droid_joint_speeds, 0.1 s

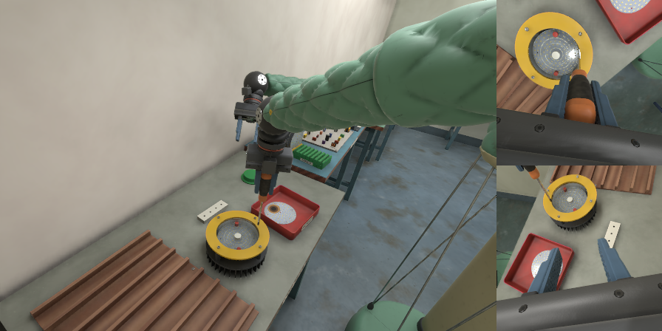R joints 43 45 -44 92 96 -72 -57, 833 -242 265, 7 71 -70, 99 -10 0, 50. L joints 98 21 -120 95 95 -62 -20, 776 -4 240, 0 0 -100, -100 2 0, 27. Torso joints 885. Base. Camera 841 551 658, -2 -85 -53, -100 -3 9

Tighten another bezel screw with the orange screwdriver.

[0.01, 0.01, 0.01, 0.01, 0.02, -0.02, 0.01, 0.55, 0.12, 0.29, -0.13, 0.21, 0.00, 0.07, 0.63, 1.00, -0.021, 0.000, 0.000, 0.00]
